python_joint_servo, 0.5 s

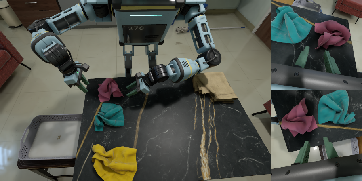R joints 88 66 -53 109 -87 91 -50, 471 -325 897, 1 27 -96, 100 0 1, 38. L joints 86 20 -76 100 -106 48 -20, 451 -108 815, 1 -76 -65, -100 -1 0, 41. Torso joints 376. Base. Camera 918 -103 1471, -58 4 -81, 6 100 1
right.servo_j([1.541, 1.150, -0.928, 1.906, -1.519, 1.595, -0.880])
right.gripper.move(0.038)
left.servo_j([1.494, 0.352, -1.332, 1.748, -1.849, 0.843, -0.347])
left.gripper.move(0.041)
torso.move(0.376)
base.move(0.000, 0.000, 0.000)

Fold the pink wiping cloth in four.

right.servo_j([1.542, 1.150, -0.928, 1.907, -1.520, 1.595, -0.879])
left.servo_j([1.478, 0.306, -1.347, 1.701, -1.878, 0.826, -0.347])
